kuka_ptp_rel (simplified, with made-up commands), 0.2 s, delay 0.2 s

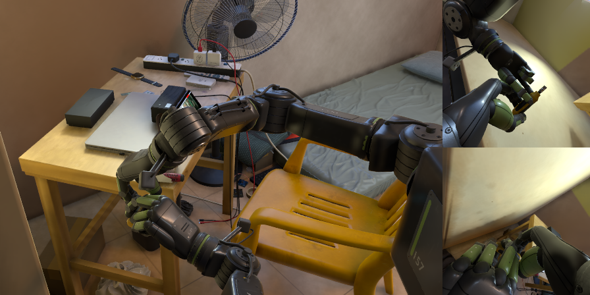R joints 84 42 -70 99 50 -103 68, 553 -247 148, -5 -11 -99, 91 -41 0, 15, tips 15 30 124, 24 60 125, 7 60 125, -10 40 59, -21 39 53. L joints 75 -3 -103 82 -36 -67 113, 565 -213 144, 82 -42 -38, -34 16 -93, 17, tips 17 -25 124, 25 -58 125, 10 -56 125, -10 -43 56, -22 -41 51. Torso joints 242. Camera 425 415 721, -3 -83 -56, -100 2 2

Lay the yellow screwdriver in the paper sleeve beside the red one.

R: GRIP(0.2)
R: SET_ring({ring_x -0.8, ring_y 1.6, ring_z -1.4})
L: GRIP(40.7)
L: SET_thumb({thumb_x -0.9, thumb_y 9.9, thumb_z 0.1})
L: SET_index({index_x 0.9, index_y -13.8, index_z 0.1})
L: SET_middle({middle_x 0.9, middle_y -16.8, middle_z -0.8})
L: SET_ring({ring_x 0.3, ring_y 0.5, ring_z 2.4})
L: SET_little({little_x -0.4, little_y 0.0, little_z 3.1})
